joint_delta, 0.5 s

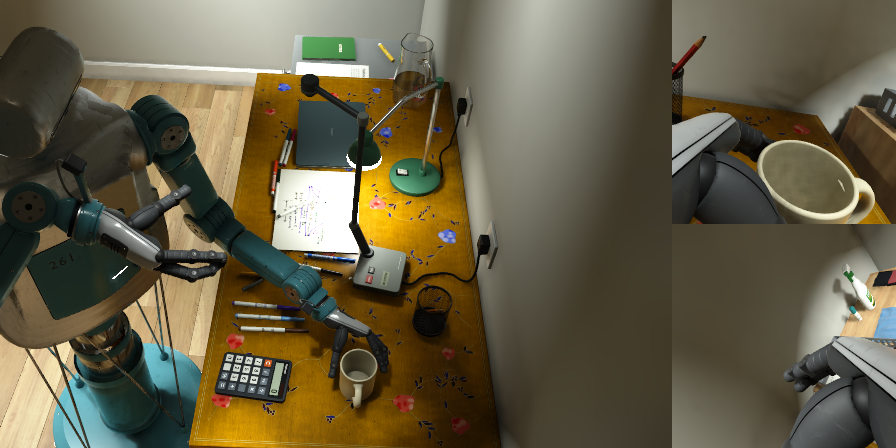R joints 101 19 -54 116 -123 76 -30, 442 86 1380, 14 97 -17, 92 -19 -34, 96, tips 15 -12 123, 21 106 124, 4 106 125. L joints 6 11 9 87 15 -27 63, 556 342 813, 67 -47 -57, -58 -82 0, 96, tips 15 10 124, 21 -103 125, 4 -104 125. Torso joints 340. Camera 1013 -221 2091, -47 48 -74, 69 73 4

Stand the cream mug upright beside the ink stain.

R499500500500500499500500 L512493496481490508500500t500500501i500500500m500500500
